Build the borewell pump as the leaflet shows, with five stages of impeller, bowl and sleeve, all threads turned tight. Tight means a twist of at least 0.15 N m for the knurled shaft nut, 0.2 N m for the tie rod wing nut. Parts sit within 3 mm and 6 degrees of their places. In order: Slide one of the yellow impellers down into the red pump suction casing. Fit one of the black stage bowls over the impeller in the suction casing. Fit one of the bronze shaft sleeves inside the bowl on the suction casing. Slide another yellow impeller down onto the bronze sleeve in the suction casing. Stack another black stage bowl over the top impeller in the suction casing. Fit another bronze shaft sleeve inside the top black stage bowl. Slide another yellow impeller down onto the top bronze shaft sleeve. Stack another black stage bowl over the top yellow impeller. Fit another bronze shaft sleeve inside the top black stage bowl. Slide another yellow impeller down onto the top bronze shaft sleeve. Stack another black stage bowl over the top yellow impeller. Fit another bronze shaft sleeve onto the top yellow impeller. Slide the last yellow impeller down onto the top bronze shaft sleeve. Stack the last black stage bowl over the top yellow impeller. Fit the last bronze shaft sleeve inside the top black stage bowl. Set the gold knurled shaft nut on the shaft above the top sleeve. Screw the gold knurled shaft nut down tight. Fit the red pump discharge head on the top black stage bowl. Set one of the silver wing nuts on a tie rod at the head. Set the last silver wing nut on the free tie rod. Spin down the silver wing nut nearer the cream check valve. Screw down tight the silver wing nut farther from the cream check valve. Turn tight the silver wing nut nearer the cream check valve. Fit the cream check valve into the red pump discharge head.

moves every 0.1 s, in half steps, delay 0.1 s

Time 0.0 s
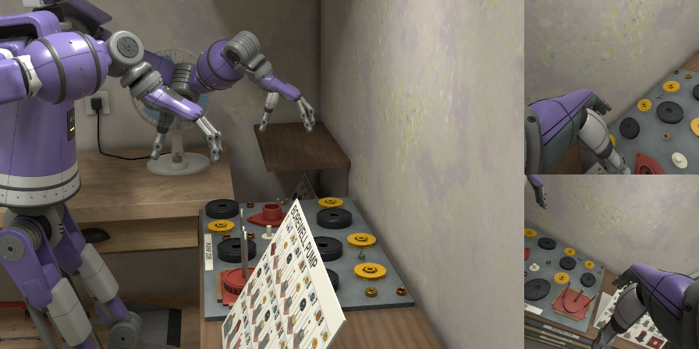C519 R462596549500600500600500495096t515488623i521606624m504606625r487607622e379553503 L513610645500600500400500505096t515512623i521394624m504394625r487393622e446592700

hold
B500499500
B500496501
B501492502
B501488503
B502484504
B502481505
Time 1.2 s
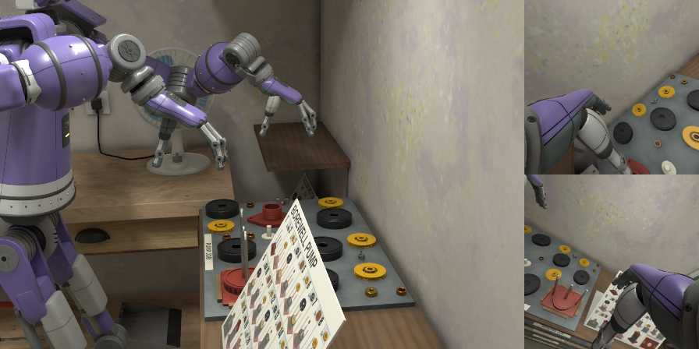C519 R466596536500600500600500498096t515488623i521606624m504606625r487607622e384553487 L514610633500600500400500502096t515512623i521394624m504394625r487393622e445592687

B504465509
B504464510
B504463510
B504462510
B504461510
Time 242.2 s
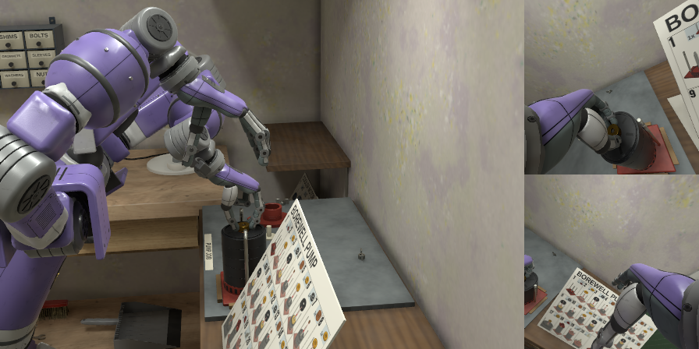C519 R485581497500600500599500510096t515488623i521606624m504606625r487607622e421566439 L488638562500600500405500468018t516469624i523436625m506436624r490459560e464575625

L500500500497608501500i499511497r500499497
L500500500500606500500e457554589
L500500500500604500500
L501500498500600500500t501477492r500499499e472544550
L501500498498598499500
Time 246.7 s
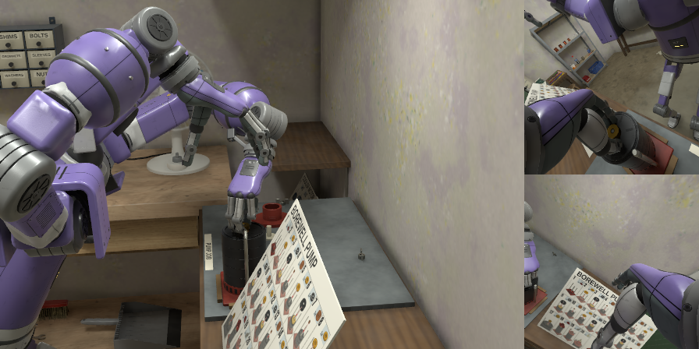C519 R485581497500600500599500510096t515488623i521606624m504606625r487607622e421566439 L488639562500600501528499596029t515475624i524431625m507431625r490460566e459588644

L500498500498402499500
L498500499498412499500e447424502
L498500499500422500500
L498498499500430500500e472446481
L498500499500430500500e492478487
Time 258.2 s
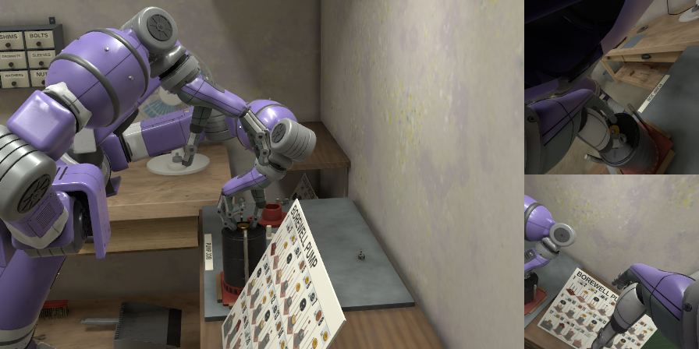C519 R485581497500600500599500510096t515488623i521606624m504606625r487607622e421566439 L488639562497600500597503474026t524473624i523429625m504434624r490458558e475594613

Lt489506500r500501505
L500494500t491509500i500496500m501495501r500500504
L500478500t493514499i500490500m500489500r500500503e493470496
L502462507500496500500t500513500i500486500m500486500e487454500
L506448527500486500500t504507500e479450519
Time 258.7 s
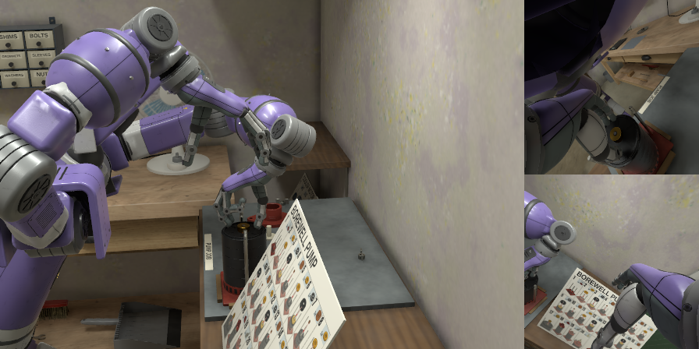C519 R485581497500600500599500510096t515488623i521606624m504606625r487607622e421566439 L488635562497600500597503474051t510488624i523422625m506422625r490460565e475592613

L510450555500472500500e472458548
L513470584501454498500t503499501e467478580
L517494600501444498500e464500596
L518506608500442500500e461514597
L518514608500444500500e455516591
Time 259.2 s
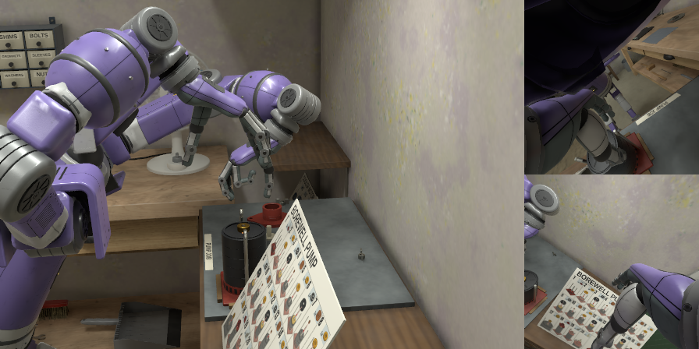C519 R485581497500600500599500510096t515488623i521606624m504606625r487607622e421566439 L491628582498600499599502511062t515492625i523415625m506415625r490460566e467584628

L518524604502438501500e448518586
L518530604502432501500e448522580
L517536600503436499500e449524570
L519540600503440499500e449528562
L517540600501442498500e454526553
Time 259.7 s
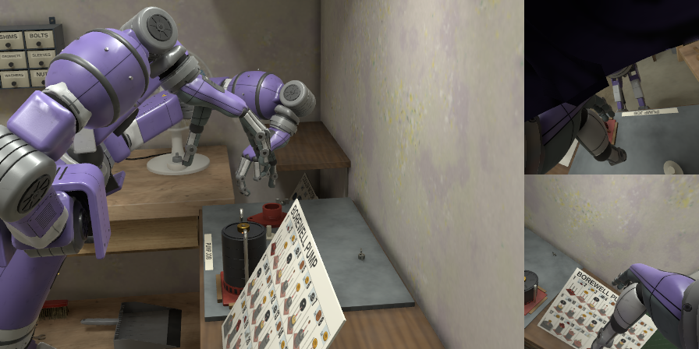C519 R485581497500600500599500510096t515488623i521606624m504606625r487607622e421566439 L496635610499600499576502565062t515492625i523415625m506415625r490460566e454589651

L516540602500442500500e451528548
L516538602503442499500e458524539
L517540600503442499500e460522534
L517540598503444499500
L515538591503448499500
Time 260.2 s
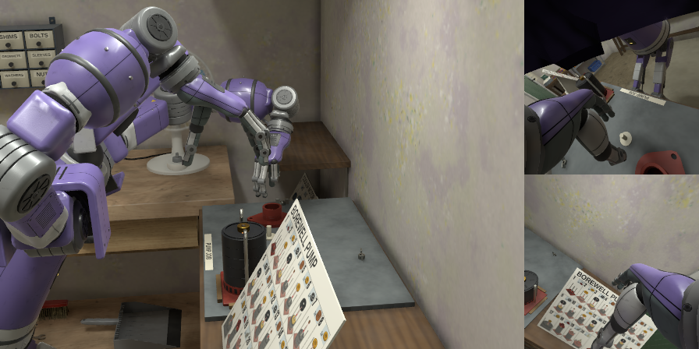C519 R485581497500600500599500510096t515488623i521606624m504606625r487607622e421566439 L501646638499600499531501595062t515492625i523415625m506415625r490460566e442596663

L514540576503454499500
L510542555501466498500
L506542529500484500500
L503534511
L502516501
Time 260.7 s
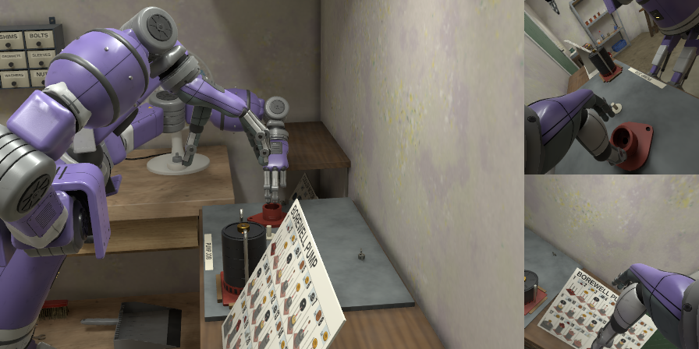C519 R485581497500600500599500510096t515488623i521606624m504606625r487607622e421566439 L504657653499600499500501600062t515492625i523415625m506415625r490460566e437603667

L500504500
hold
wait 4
L501498498
hold
hold
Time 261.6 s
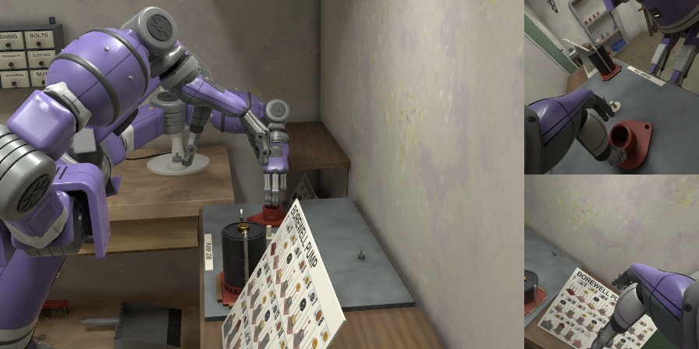C519 R485581497500600500599500510096t515488623i521606624m504606625r487607622e421566439 L504658653500600500501500600062t515492625i523415625m506415625r490460566e437604666

hold
L500512500501498498500
L499522502e497502503
L497530501e499504502
L500532500e504508499
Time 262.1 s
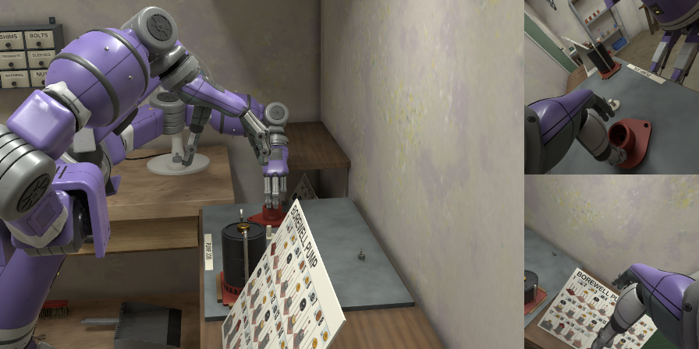C519 R485581497500600500599500510096t515488623i521606624m504606625r487607622e421566439 L504661653501600500500500600062t515492625i523415625m506415625r490460566e436604667

L500532500e503508499
L500524500e504508499
L500514500
hold
hold
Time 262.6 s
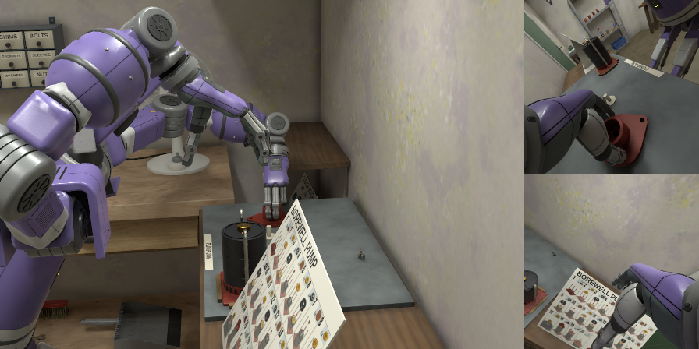C519 R485581497500600500599500510096t515488623i521606624m504606625r487607622e421566439 L504668653500600500500500600062t515492625i523415625m506415625r490460566e437606667

Lt500499500i500503500m500503500
Lt500493500i500509500m500508500
Lt500489500i500512500m500511500
Lt500490500i500505500m500505500
Lt500502500i500499500
Lt500492499i500504500m500504499r500500499
Lt501482497i499510499m500509498r500500497
Lt502474494i499514497m500513496
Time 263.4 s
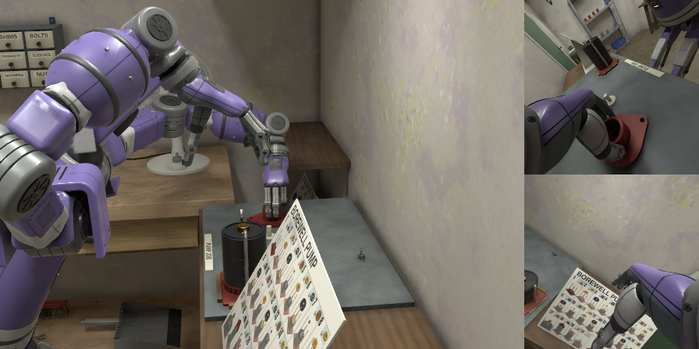C519 R485581497500600500599500510096t515488623i521606624m504606625r487607622e421566439 L504668653500600500500500600047t515485625i524423625m506423625r490460565e437606667

L500498500r500500497
L500484500t502473494i499515497m500514496r500500497
L499464497
L499434491r500500497
L497414484500498500500r500499497
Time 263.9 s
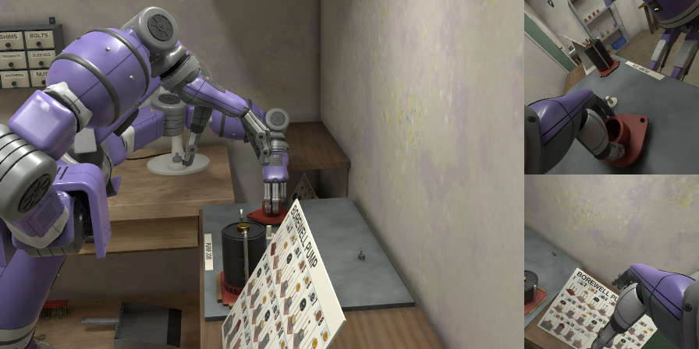C519 R485581497500600500599500510096t515488623i521606624m504606625r487607622e421566439 L504663653500600500500500600045t515484625i525424625m506424625r490460561e437605667

L495424475500490500500
L495446469500482500500e470480509
L492458458500474500500t502474494i498513498r500499498e467484513
L490456445500468500500e462496515
L489456436500464500500e460500515
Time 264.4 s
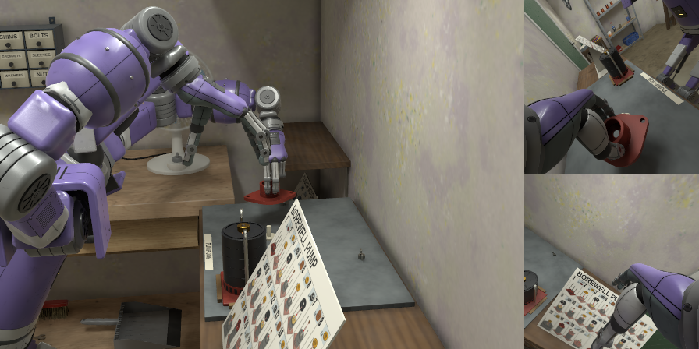C519 R485581497500600500599500510096t515488623i521606624m504606625r487607622e421566439 L502647644500600501484499599045t515484625i524424625m506424625r490458557e430600669

L488454431498462499500t502475495m500512497r500499499e465498512
L489452429498462499500t502476495e470498509
L488454431498464499500e479500506
L487454433498464499500t502477495i498512498e489498503
L487456433497464501500m500511497e496496501
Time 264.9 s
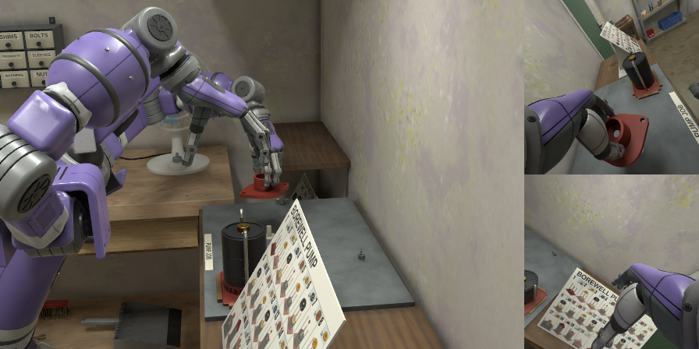C519 R485581497500600500599500510096t515488623i521606624m504606625r487607622e421566439 L499636625501600501452500588045t516484625i524424626m506424625r490457556e422599672

L488460431499464502500t501478496e505492497
L488468431500464500500e512492495
L489470429498462499500e517488493
L489474429498462499500e522482490
L488480431500464500500e532480485
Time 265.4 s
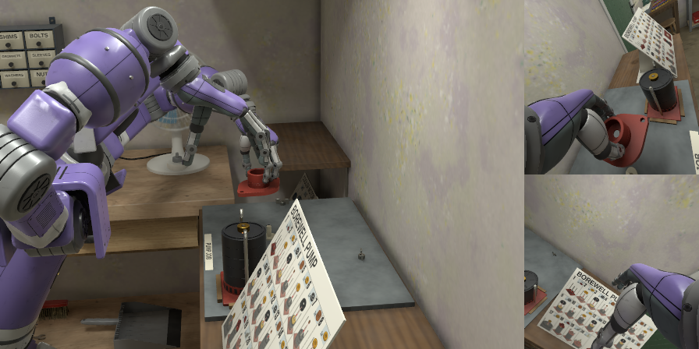C519 R485581497500600500599500510096t515488623i521606624m504606625r487607622e421566439 L496627607501600500425500566045t516485625i524424626m506424625r490457556e424597671

L489484429498462499500e540480481
L488490431497462501500e546474475
L487492433497464501500e554476467
L488494431500464500500
L488498431500464500500
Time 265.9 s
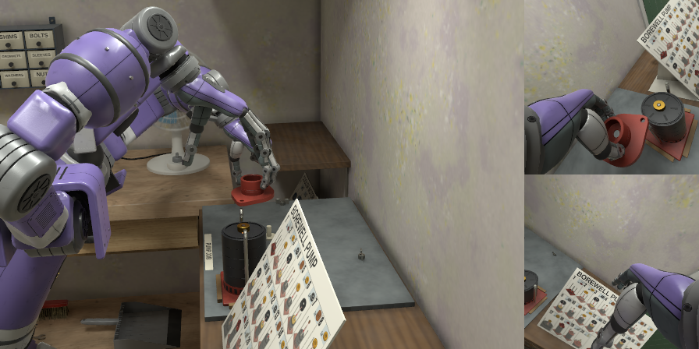C519 R485581497500600500599500510096t515488623i521606624m504606625r487607622e421566439 L493625588500600500407500537045t516485625i524424626m506424625r490457556e435592665

L488498431498464499500
L488498431498462499500e570470432
L488498431500462500500
L488498431500464500500
L490496445500470500500
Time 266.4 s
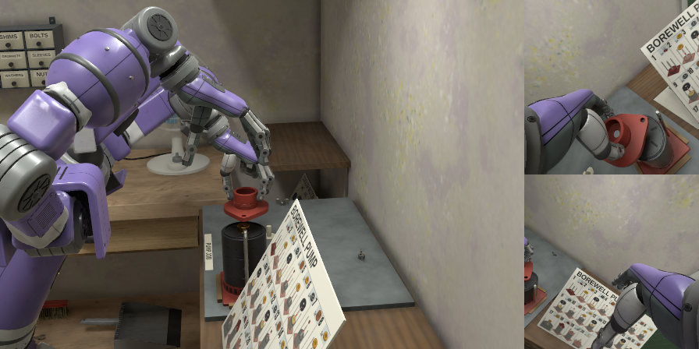C519 R485581497500600500599500510096t515488623i521606624m504606625r487607622e421566439 L490625569501600501400501503045t516485625i524424626m506424625r490457556e453582648

L492498460500478500500
L496498480498488499500
hold
hold
L500496500
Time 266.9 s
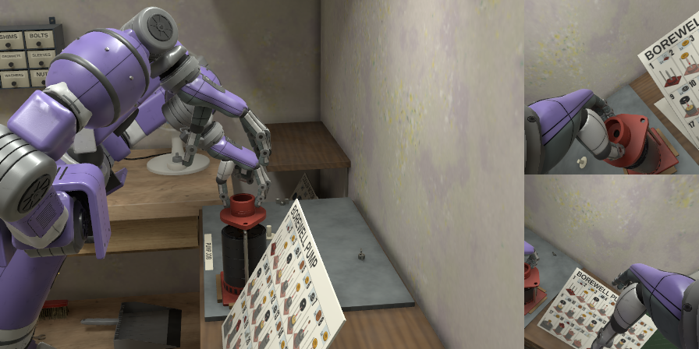C519 R485581497500600500599500510096t515488623i521606624m504606625r487607622e421566439 L488625562501600500401501489045t516485625i524424626m506424625r490457556e460577635

hold
L500500500500502500500
L499506502
L499508502
L499506502
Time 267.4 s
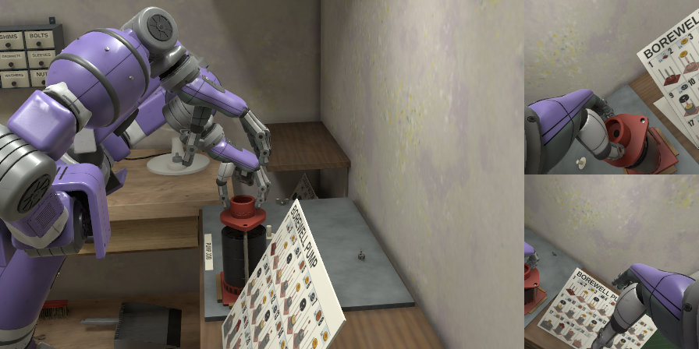C519 R485581497500600500599500510096t515488623i521606624m504606625r487607622e421566439 L488627562501600500400501490045t516485625i524424626m506424625r490457556e460578636

L498502499
hold
hold
hold
L500506500
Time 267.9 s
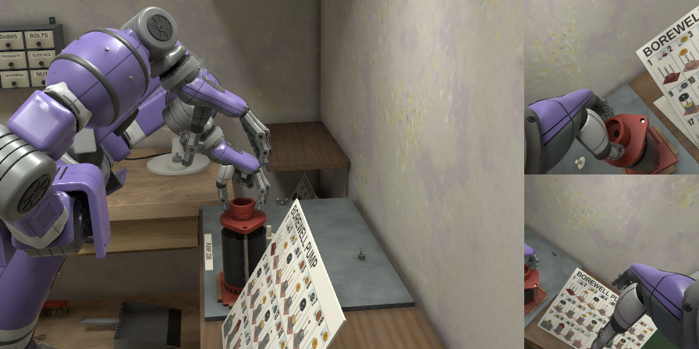C519 R485581497500600500599500510096t515488623i521606624m504606625r487607622e421566439 L488628562501600500400501490045t516485625i524424626m506424625r490457556e460578636

L500514500
L499518502
L500516500
L500514500
L498510499
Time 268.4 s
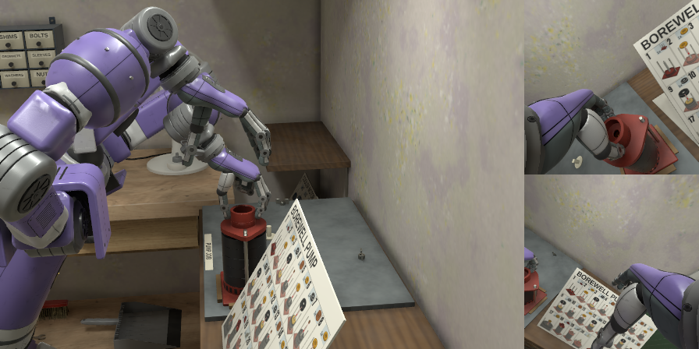C519 R485581497500600500599500510096t515488623i521606624m504606625r487607622e421566439 L488632562501600500400501490045t516485625i524424626m506424625r490457556e462580636

hold
L500498500
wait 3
L500502500t501489499i499506499m500506499
Lt499500500i500501500m500501500
Lt500501500i500499500m500499500
Lt500501500i500498500m500498500
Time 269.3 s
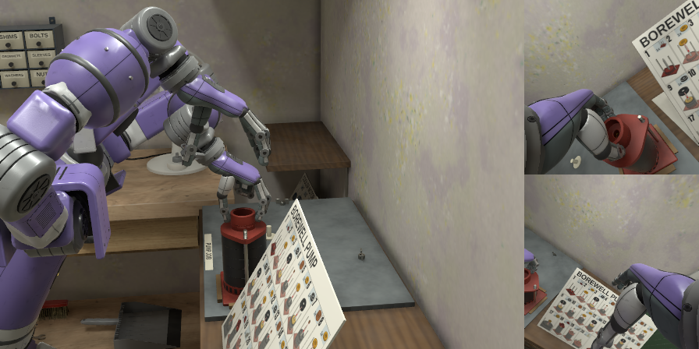C519 R485581497500600500599500510096t515488623i521606624m504606625r487607622e421566439 L488634562501600500400501490047t515487625i524424626m506424626r490457556e462582636

Lt500501500i500497500m500497500
Lt500502500i500497500m500497500
Lt500507500i500492500m500492500r500501504
Lt500505500r500502506
Lt500503500r500503507
Li500499500r500501505
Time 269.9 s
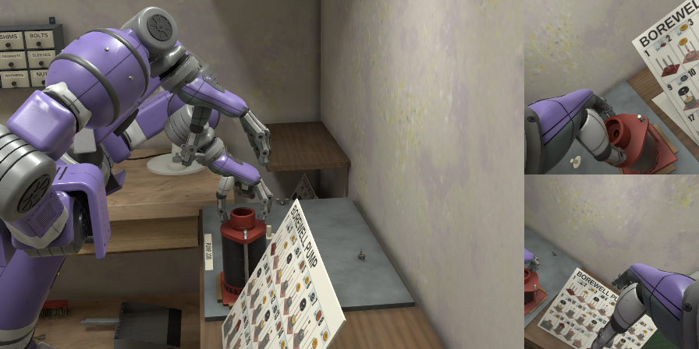C519 R485581497500600500599500510096t515488623i521606624m504606625r487607622e421566439 L488634562501600500400501490063t515493625i524415626m506415626r490459560e462582636

L500490500t500499500r500500504
L500476500
L515460507500502500500t500496500i500505500m500506500r500500502e485482508
L536450518t500491500i500510500m500511500
L560458529500504500500t500490500i500511500m500512500
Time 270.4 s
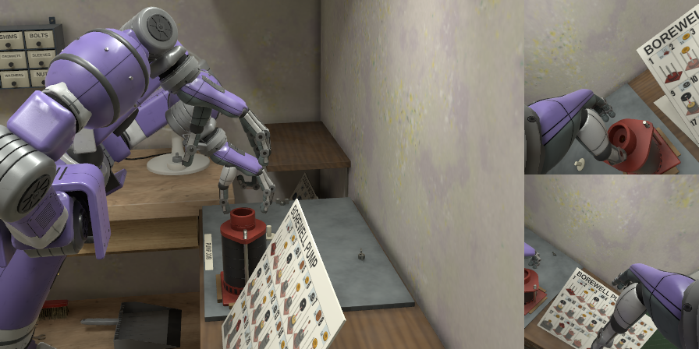C519 R485581497500600500599500510096t515488623i521606624m504606625r487607622e421566439 L491628563501600500400501491058t515490625i524417626m506417626r490460566e461579636

L580482538499506502500t500490500i500512500m500513500
L589508543500506500500t500490500i500506500m500506500
L589524543501504498500t500495500i500506500m500505500e500530519
L587538542500504500500t500494499i499505499m500505499r500500499e503534516
L580548540500506500500t500498500i500503500m500502500r500501500e507538513
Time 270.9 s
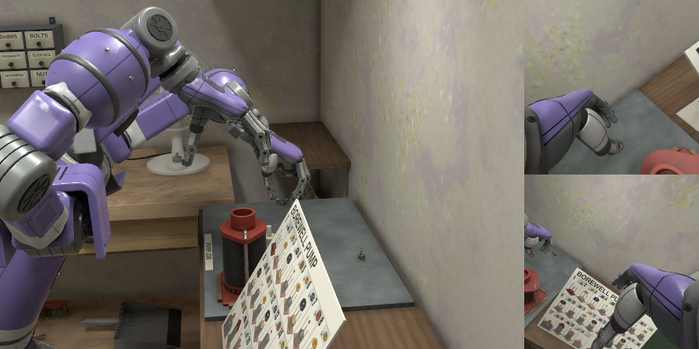C519 R485581497500600500599500510096t515488623i521606624m504606625r487607622e421566439 L512627574500600500400500496030t515477625i524431626m506432626r490460566e459585642

L578556539t500494499i499503499m500502499r500500499e507540511
L577558537501504498500t500499500i500499500m500499500r500500501e512538502
L579558535501506498500m500499500e513540500
L577556535e514538494
L575558534500504500500e516534488
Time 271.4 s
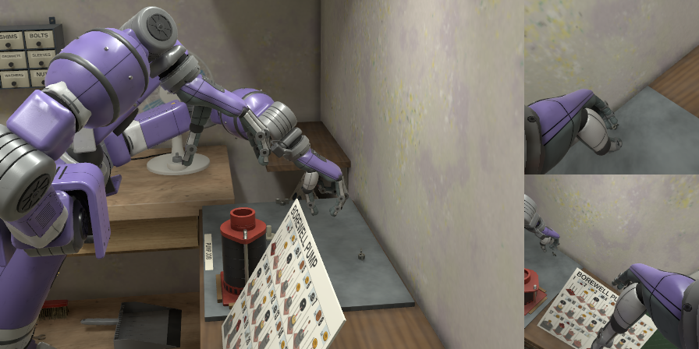C519 R485581497500600500599500510096t515488623i521606624m504606625r487607622e421566439 L534642584499600500400499500025t515473624i524433625m506433625r490460566e462595644

L578558537500504500500
L573556534499504497500
L564564531499504497500
L547560519501504498500
L524550510
